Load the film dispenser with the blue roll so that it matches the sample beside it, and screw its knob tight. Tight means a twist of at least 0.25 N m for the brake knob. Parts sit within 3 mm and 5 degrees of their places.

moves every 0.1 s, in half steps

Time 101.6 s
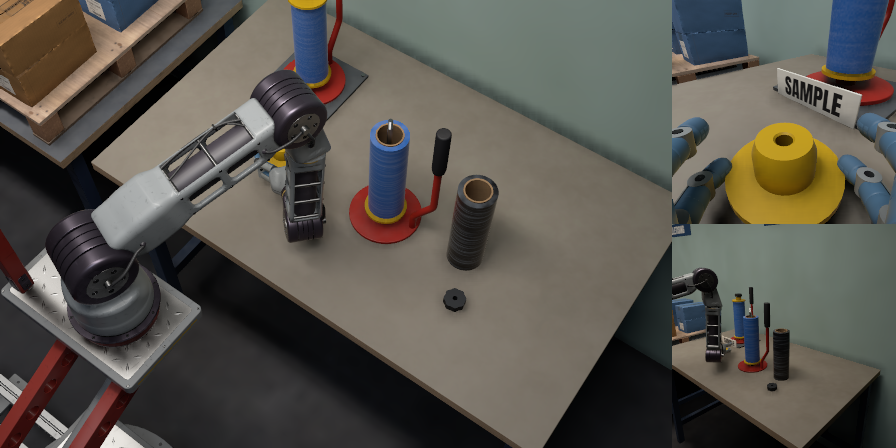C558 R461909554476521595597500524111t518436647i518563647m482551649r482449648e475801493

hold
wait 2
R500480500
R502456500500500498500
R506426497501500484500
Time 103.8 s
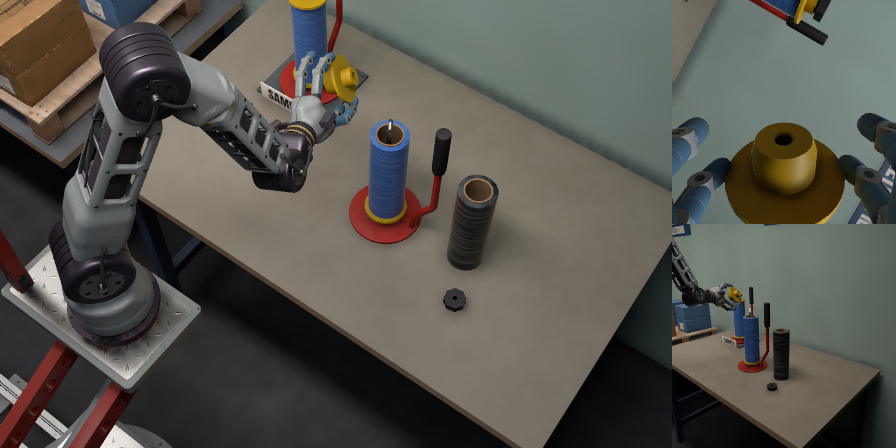C558 R494824530538511592452417530111t518436647i518563647m482551649r482449648e430734454

R545442466487512421500
R551458468485514422500
R555476469483516422500
R561500471485518426500
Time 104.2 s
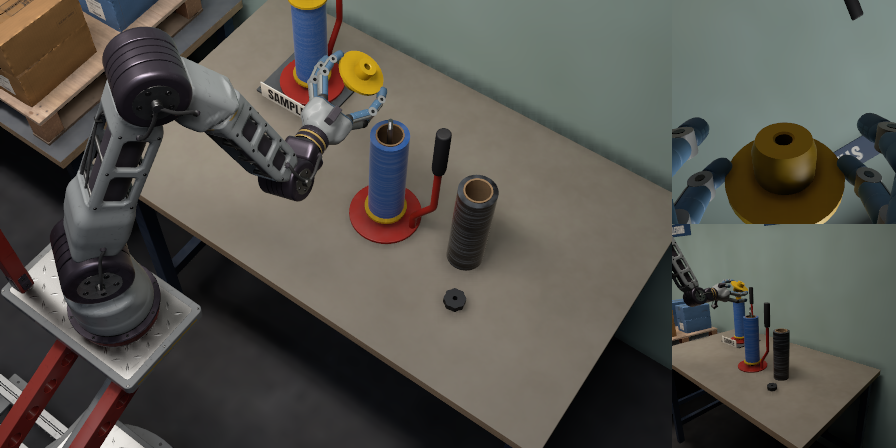C558 R504816524547499588423451541111t518436647i518563647m482551649r482449648e432734452

R563522474486518432500
R564550476489520443500
R558564475491520449500
R546564480493516463500
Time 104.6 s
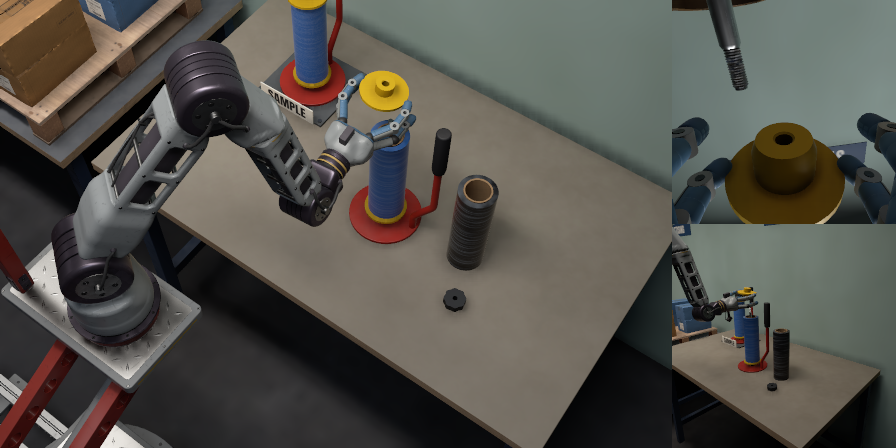C558 R518826518556483581417493555111t518436647i518563647m482551649r482449648e450745456

R530548483496512476500
R513526491499506488500
R504512496
hold
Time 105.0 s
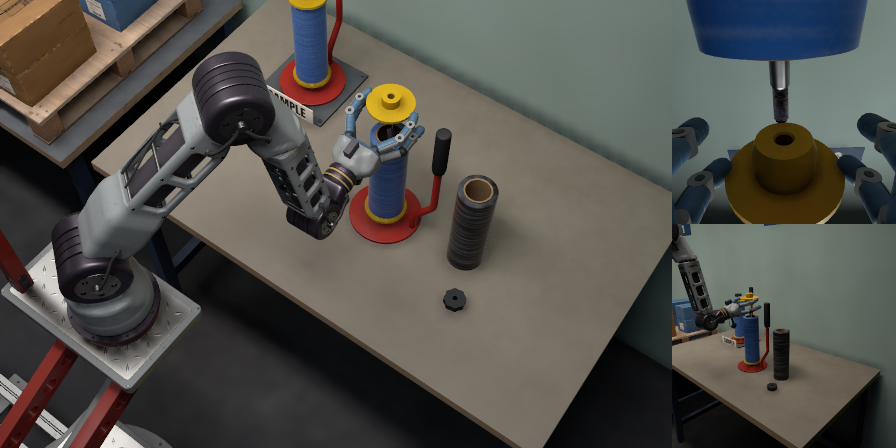C558 R520830516557479580419500558111t518436647i518563647m482551649r482449648e459752458

hold
hold
R502502500
R502510500498500500500
R502516500496500502500
